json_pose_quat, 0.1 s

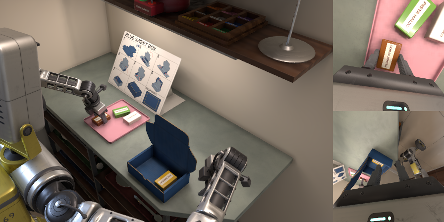R 439 -333 160, -2 42 -91, -70 -65 -29, 40. L 476 326 23, 25 11 -96, 9 -99 -9, 51. Base. Camera -79 -704 983, 54 56 -63, 72 -69 0
{"right": {"position": [0.439, -0.333, 0.160], "rotation": [0.198, -0.905, 0.365, 0.089], "gripper": 0.040}, "left": {"position": [0.476, 0.326, 0.023], "rotation": [0.049, -0.990, -0.038, -0.128], "gripper": 0.051}, "base": [0.000, 0.000, 0.000]}

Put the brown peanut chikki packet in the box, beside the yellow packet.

{"left": {"position": [0.470, 0.293, 0.065], "rotation": [0.046, -0.990, -0.038, -0.125], "gripper": 0.047}}
